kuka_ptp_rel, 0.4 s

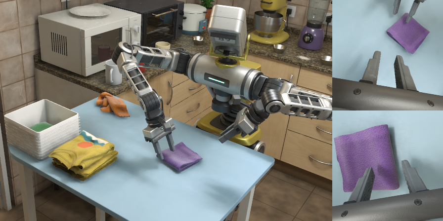R joints 108 20 -113 92 -56 62 -21, 424 1 51, -15 30 -94, 97 -14 -20, 50. L joints 128 79 -111 122 -58 63 -27, 384 205 183, 24 -60 -76, -93 -37 0, 26. Torso joints 393. Base. Camera 1507 774 906, -72 -52 -46, -61 79 6

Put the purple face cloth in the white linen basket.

R: PTP_REL {A1 -1.01, A2 -2.11, A3 -2.38, A4 0.29, A5 -0.56, A6 -3.85, A7 1.31}
L: PTP_REL {A1 0.06, A2 -0.03, A3 0.04, A4 0.00, A5 0.03, A6 0.05, A7 0.06}
